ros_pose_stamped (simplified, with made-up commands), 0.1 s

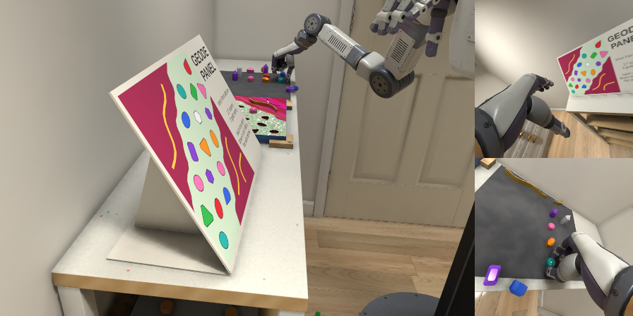R 153 -764 878, 2 -3 -100, 66 -75 3, 10, tips 15 28 125, 15 63 126, 6 44 75, -10 40 66, -21 39 60. L 381 22 1162, 34 0 -94, -94 -2 -34, 96, tips 15 12 123, 21 -106 124, 4 -106 125, -13 -107 122, -28 -104 102. Base. Camera 832 470 1257, -34 -82 -45, -93 37 2
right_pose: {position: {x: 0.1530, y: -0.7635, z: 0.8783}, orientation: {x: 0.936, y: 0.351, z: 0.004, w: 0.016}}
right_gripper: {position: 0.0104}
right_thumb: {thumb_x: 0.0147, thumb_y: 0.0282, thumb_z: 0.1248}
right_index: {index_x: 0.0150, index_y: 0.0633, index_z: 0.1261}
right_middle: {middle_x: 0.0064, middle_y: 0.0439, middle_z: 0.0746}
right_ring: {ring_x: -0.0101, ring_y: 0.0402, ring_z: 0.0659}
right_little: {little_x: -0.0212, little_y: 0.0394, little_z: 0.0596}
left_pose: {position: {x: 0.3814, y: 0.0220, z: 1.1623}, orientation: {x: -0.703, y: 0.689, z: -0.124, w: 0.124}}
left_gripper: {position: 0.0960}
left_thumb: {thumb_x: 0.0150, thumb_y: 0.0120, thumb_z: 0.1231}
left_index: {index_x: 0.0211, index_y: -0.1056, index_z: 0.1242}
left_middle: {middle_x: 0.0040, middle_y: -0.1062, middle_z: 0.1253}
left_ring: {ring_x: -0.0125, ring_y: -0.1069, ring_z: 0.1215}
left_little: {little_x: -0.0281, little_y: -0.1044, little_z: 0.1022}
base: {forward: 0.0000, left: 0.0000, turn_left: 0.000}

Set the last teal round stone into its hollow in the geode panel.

right_pose: {position: {x: 0.1529, y: -0.7635, z: 0.8787}, orientation: {x: 0.936, y: 0.351, z: 0.004, w: 0.016}}
right_gripper: {position: 0.0000}
right_thumb: {thumb_x: 0.0157, thumb_y: 0.0393, thumb_z: 0.1212}
right_index: {index_x: 0.0171, index_y: 0.0516, index_z: 0.1221}
right_middle: {middle_x: 0.0064, middle_y: 0.0439, middle_z: 0.0721}
right_ring: {ring_x: -0.0101, ring_y: 0.0402, ring_z: 0.0629}
right_little: {little_x: -0.0212, little_y: 0.0394, little_z: 0.0566}
left_pose: {position: {x: 0.3814, y: 0.0219, z: 1.1623}, orientation: {x: -0.703, y: 0.689, z: -0.124, w: 0.124}}
